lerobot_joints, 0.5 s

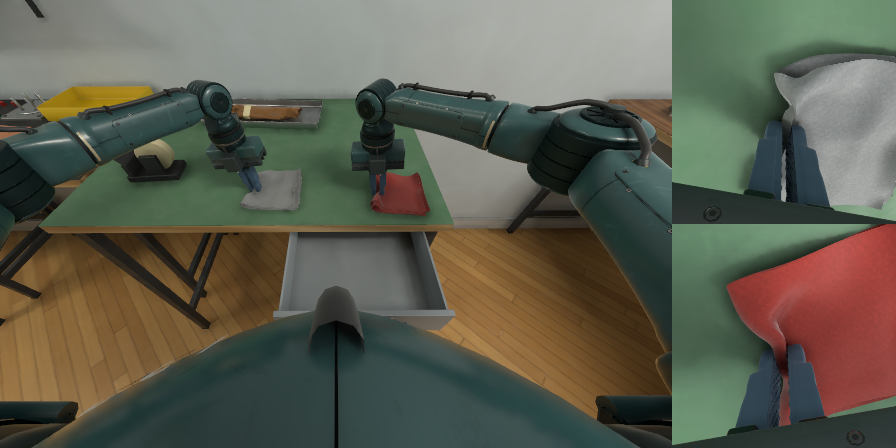R joints 87 15 -94 65 86 -92 57, 553 -103 834, -3 -14 -99, -12 -98 14, 9. L joints 84 36 -88 72 92 -82 32, 565 204 834, 0 -14 -99, -6 -99 14, 5. Torso joints 309. Base. Head 0 50. Camera 105 0 1233, 64 0 -76, 0 -100 0
{"right_j1.pos": 87.4, "right_j2.pos": 15.3, "right_j3.pos": -94.3, "right_j4.pos": 65.5, "right_j5.pos": 86.0, "right_j6.pos": -91.6, "right_j7.pos": 57.4, "right_grip.pos": 8, "left_j1.pos": 83.8, "left_j2.pos": 35.7, "left_j3.pos": -87.8, "left_j4.pos": 71.8, "left_j5.pos": 92.4, "left_j6.pos": -82.4, "left_j7.pos": 32.1, "left_grip.pos": 5, "t1.pos": 309.1, "forward.pos": 0.0, "left.pos": 0.0, "turn_left.pos": 0.0, "pan.pos": 0.1, "tilt.pos": 50.0}

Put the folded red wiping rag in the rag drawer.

{"right_j1.pos": 88.9, "right_j2.pos": 16.6, "right_j3.pos": -93.5, "right_j4.pos": 66.8, "right_j5.pos": 86.6, "right_j6.pos": -93.7, "right_j7.pos": 57.2, "right_grip.pos": 4, "left_j1.pos": 83.5, "left_j2.pos": 35.5, "left_j3.pos": -87.9, "left_j4.pos": 71.6, "left_j5.pos": 92.3, "left_j6.pos": -82.3, "left_j7.pos": 32.0, "left_grip.pos": 6, "t1.pos": 308.7, "forward.pos": 0.1, "left.pos": 0.0, "turn_left.pos": 0.0, "pan.pos": 0.2, "tilt.pos": 49.9}
